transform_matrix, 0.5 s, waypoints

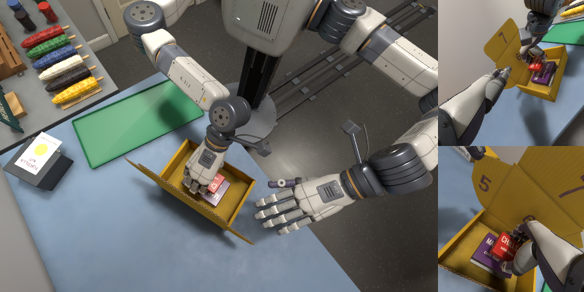R 613 136 914, 0 0 -100, 100 -1 0, 51, tips 15 13 124, 21 79 125, 4 78 125, -12 79 122, -27 75 109. L 566 338 994, 13 -11 -99, -76 63 -17, 30, tips 56 -104 75, 27 -143 97, 4 -153 102, -17 -145 97, -40 -123 85. Base. Camera 736 211 1537, -33 -15 -93, -53 85 5
right matrix: 0.012 1.000 -0.002 0.613 1.000 -0.012 -0.003 0.136 -0.003 -0.002 -1.000 0.914; gripper: 0.051; thumb: 0.015 0.013 0.124; index: 0.021 0.079 0.125; middle: 0.004 0.078 0.125; ring: -0.012 0.079 0.122; little: -0.027 0.075 0.109
left matrix: -0.637 -0.760 0.129 0.566 -0.771 0.628 -0.108 0.338 0.001 -0.168 -0.986 0.994; gripper: 0.030; thumb: 0.056 -0.104 0.075; index: 0.027 -0.143 0.097; middle: 0.004 -0.153 0.102; ring: -0.017 -0.145 0.097; little: -0.040 -0.123 0.085
base: 0.000 0.000 0.000

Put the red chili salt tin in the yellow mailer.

right matrix: 0.013 1.000 -0.001 0.613 1.000 -0.013 -0.002 0.135 -0.002 -0.001 -1.000 0.892; gripper: 0.036; thumb: 0.015 0.026 0.123; index: 0.021 0.074 0.125; middle: 0.004 0.073 0.124; ring: -0.012 0.077 0.121
left gripper: 0.029; thumb: 0.055 -0.104 0.075; middle: 0.004 -0.152 0.103; ring: -0.017 -0.145 0.098
